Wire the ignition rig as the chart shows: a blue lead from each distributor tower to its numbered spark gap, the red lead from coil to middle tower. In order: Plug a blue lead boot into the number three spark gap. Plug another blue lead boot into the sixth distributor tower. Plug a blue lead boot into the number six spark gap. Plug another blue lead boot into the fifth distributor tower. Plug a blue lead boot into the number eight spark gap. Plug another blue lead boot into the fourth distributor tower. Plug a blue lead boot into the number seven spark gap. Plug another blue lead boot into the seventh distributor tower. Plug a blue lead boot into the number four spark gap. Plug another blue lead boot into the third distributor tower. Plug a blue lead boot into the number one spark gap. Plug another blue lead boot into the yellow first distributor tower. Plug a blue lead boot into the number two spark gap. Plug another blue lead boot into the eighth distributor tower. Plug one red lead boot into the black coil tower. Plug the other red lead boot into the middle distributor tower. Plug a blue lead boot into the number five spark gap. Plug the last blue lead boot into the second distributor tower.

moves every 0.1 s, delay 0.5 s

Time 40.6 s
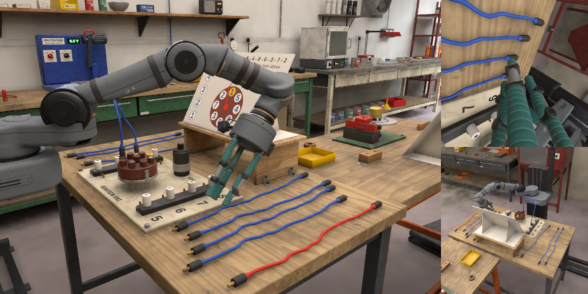C516 R502586450450577461521466408036e482509471

R495506499499499501500
R489511496498499503500
R483517494497500505500
R480520492497500505500
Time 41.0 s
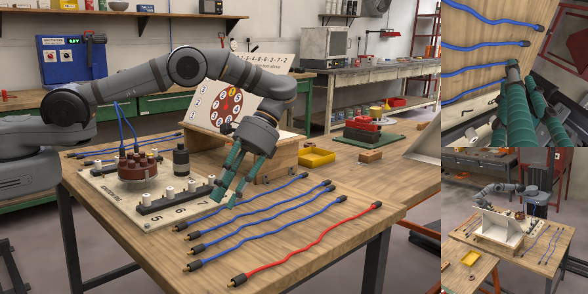C516 R503587449450577460523467408036e484512470

R481521492497499504500
R483519492
R487516492500500501500
R490512493
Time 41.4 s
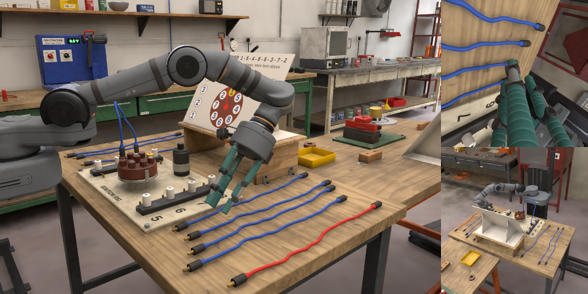C516 R499590448448575458525466409036e483512471

R494508495500500500500
R497504497500500500464
R498502499
hold
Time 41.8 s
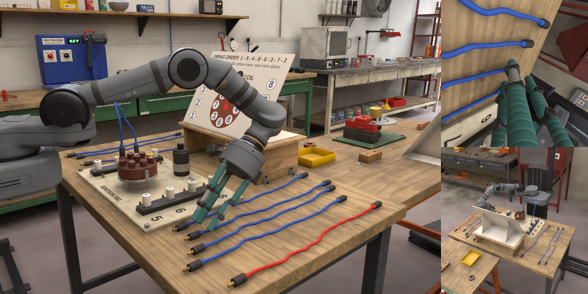C516 R491599444445570455527464411036e484513470

R499501500
hold
hold
R500500500
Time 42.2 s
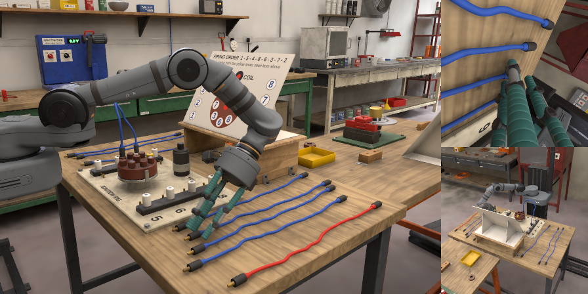C516 R489602442444570455527464411033e484514469

hold
R501499500
R501497500
R500495500
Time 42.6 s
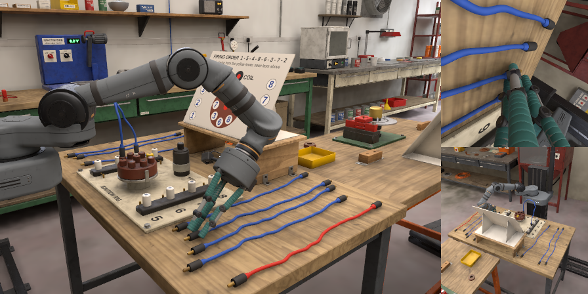C516 R489603442445570455527464411020e484513468

R499491500
R500486500
R500483500
R499482500
R499485500
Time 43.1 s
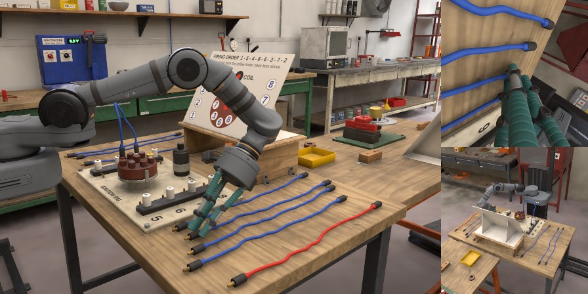C516 R489602442445570455527464411020e484513468

R500488499
R499494500
R500498500
R500500500
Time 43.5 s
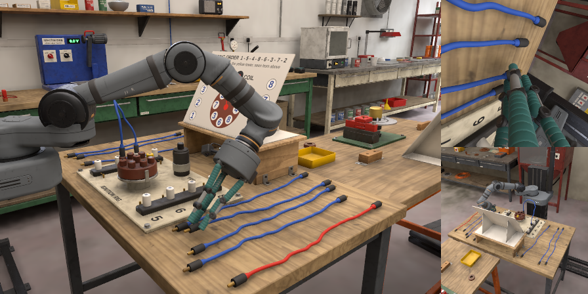C516 R489596442445570455527464411020e482509468

hold
hold
hold
hold
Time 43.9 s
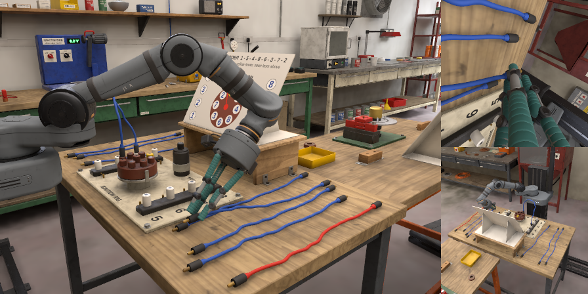C516 R489591442445570455527464411020e481506468

R498497504507496502500
R496494509515492504500
R494492513523489506500
R493491515527487507500
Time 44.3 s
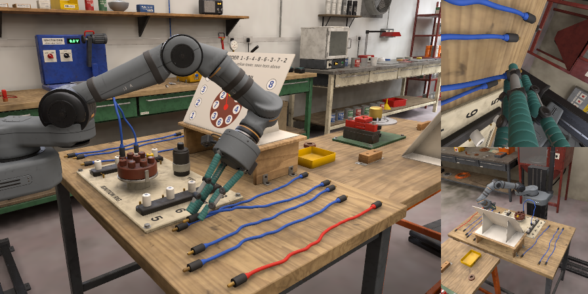C516 R489591442444570455527464411020e481506468

R493490516529486506500
R492489517529485505500e488484481
R492489517529485503500
R492489516530485502500
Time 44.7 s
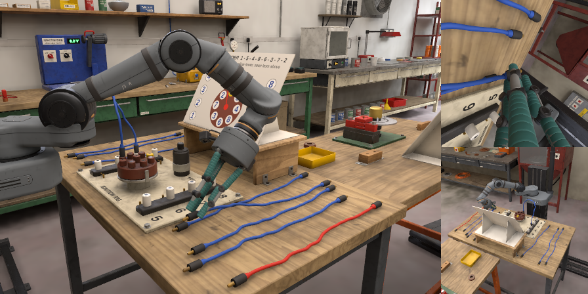C516 R488590444445573459534475409020e480503467

R493489516530484501500
R493489517529483499500
R492489517529483498500
R492489517529484497500
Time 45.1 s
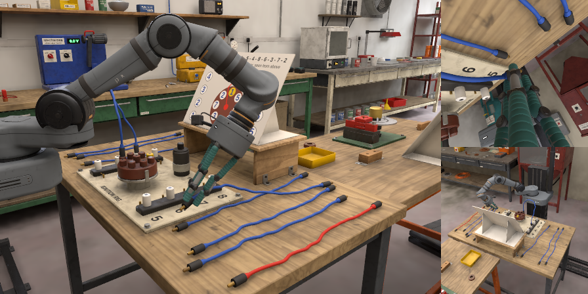C516 R485586451445581480554516417020e475495461

R493489516529484495500
R493488516529484494500
R493488516528484493500
R493489517528485491500
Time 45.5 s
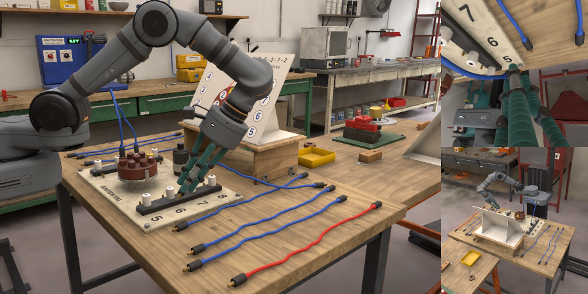C516 R481581458446584504570548448020e470489453

R491492518527486490500
R490497517524487490500
R489508516516492493500
R489519514508496497500
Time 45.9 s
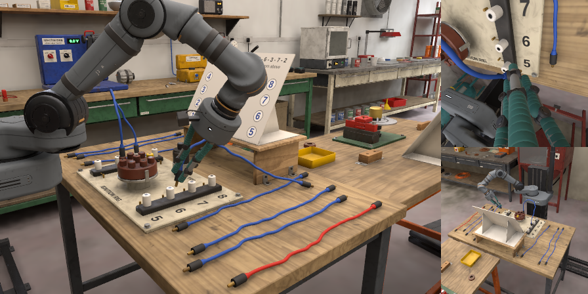C516 R478576465447581527582557490020e466485447

R493519509
R497514504
R499507500
R500502499
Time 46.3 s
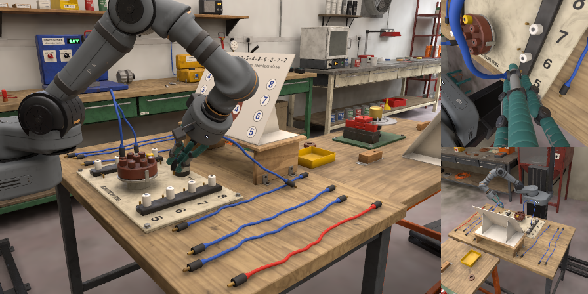C516 R474573473450573547587540529020e463483442

hold
hold
hold
R500501500
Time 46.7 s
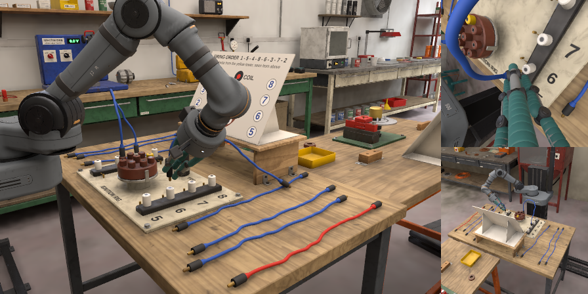C516 R471580477450571550586536535020e465486442

R499503500
R499505501
R500506500
R500506500
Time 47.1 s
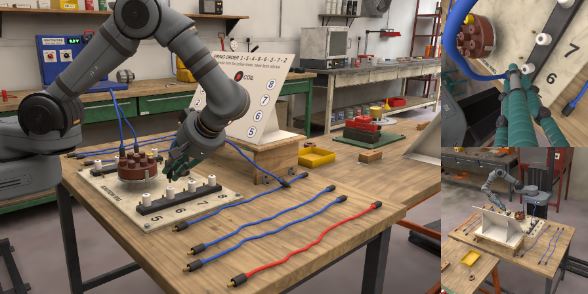C516 R471580477451571550587536535020e465486442

R501506500
R500506500
R500506500
R500504500
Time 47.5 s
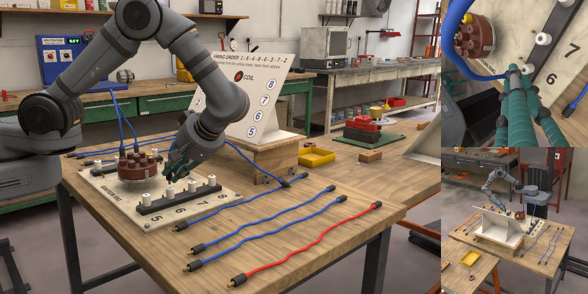C516 R470582477450571550587536535020e465486442

hold
R500501500500500499500
hold
hold
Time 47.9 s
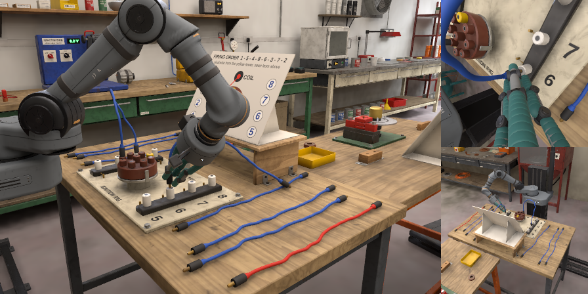C516 R470585477450571550587536535020e467488442

hold
R501505500
R501509500
R501511500
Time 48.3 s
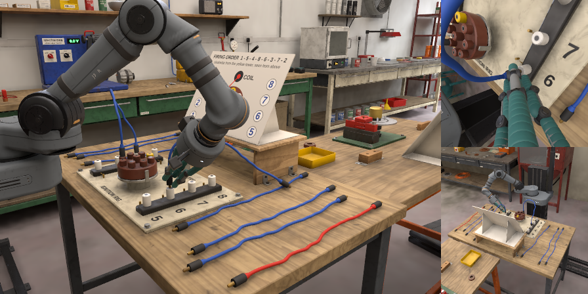C516 R470585477451571551587536535020e467488442

R500511500
R500511500
R500509500
hold
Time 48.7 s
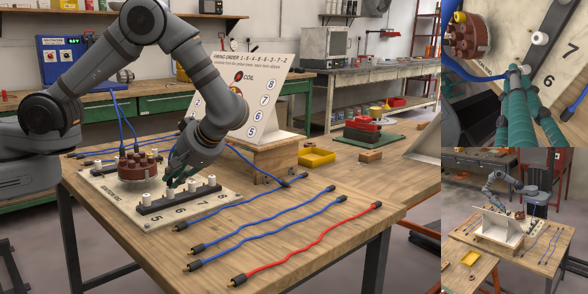C516 R470586477451571551587536535020e468489442

hold
R500511500497499498500
R500511500496498497500
R500510500
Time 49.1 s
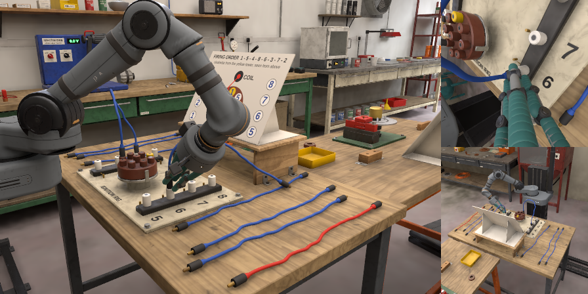C516 R470588477450569552587536535020e469491441

R500509500496498497510
R500509500497499498506
hold
hold
hold
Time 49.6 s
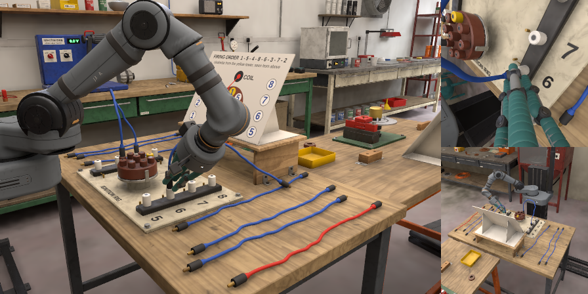C516 R470588477450570551587536534020e469491442

R500499499
hold
hold
R500498499
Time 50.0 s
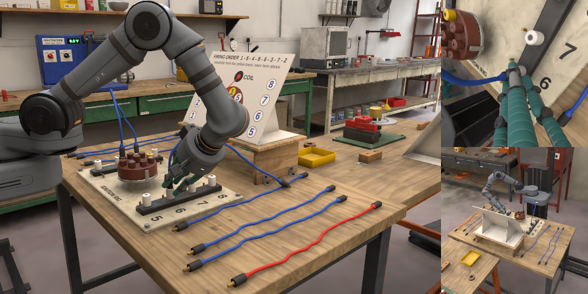C516 R470590477451572549587536534026e469491442

R504493496
R508488492500500500507
R514480486
R519472481499501500500
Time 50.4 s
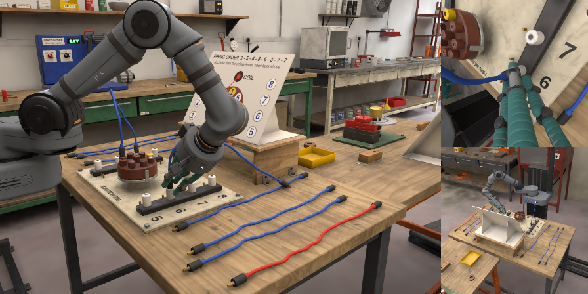C516 R470590477451572549587536534026e469490443

R526469482495508503500
R529471488490516506500
R527481498487522508500
R523492507486526508500
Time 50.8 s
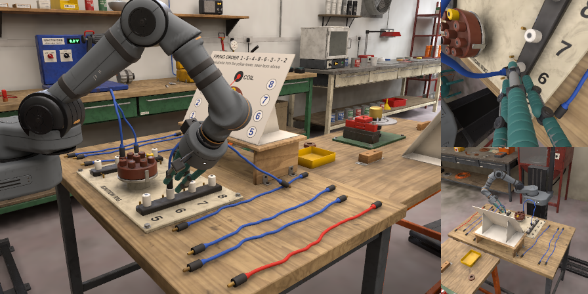C516 R473586475451572549587536534030e468489442

R520497511486528509500
R519496511486529509500
R520496510487530508500
R520497511489531508500
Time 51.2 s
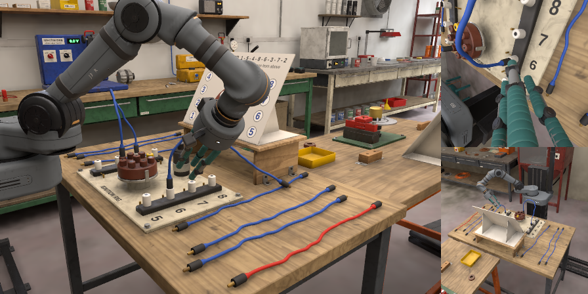C516 R484573468456575548589543515033e466488439

R519497511490531508500
R519497510490530508500
R520497510491531508500
R520498510493532508500
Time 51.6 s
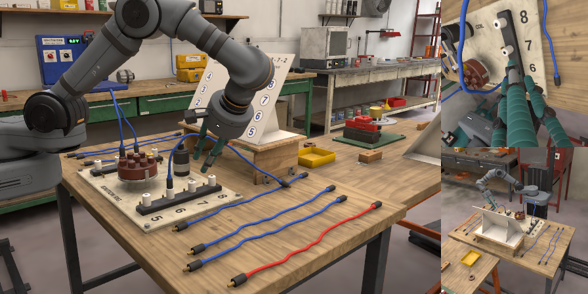C516 R493571473466581548579553468033e466486442

R519499510494532508500
R519501509495532508500
R519503509496532508500
R519504509496532507500
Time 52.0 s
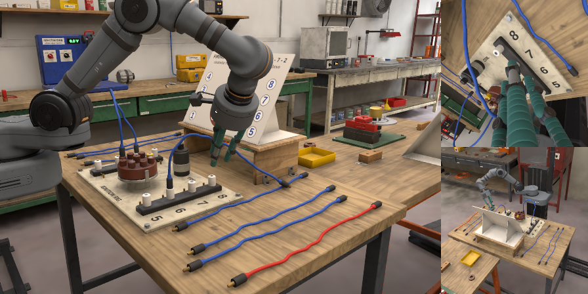C516 R502570477478585548548552429033e464483447

R519505510497532507500
R518507510499533507500
R518508509500533507500
R518508508501532507500
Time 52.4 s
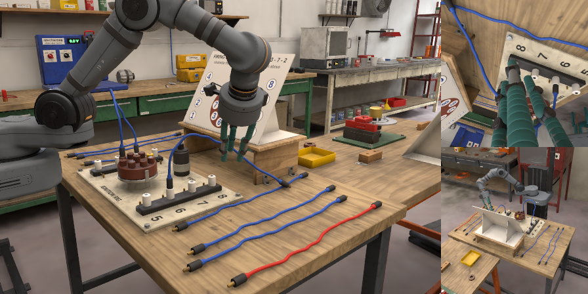C516 R510570481490587548502548412033e464482452

R519509509502532507500
R519509509503533507500
R518509509504532507500
R518508509505532506500
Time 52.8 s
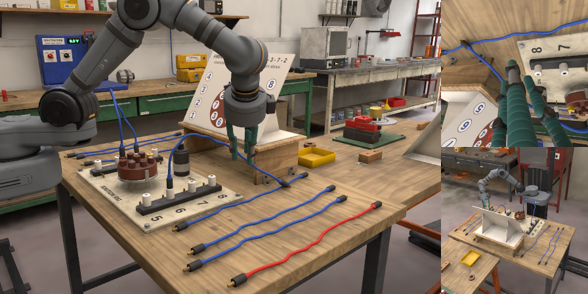C516 R519573486503589546454542422033e463481456

R519508509507532506500
R518508509507531506500
R516507507507527506500
R513506506506522504500
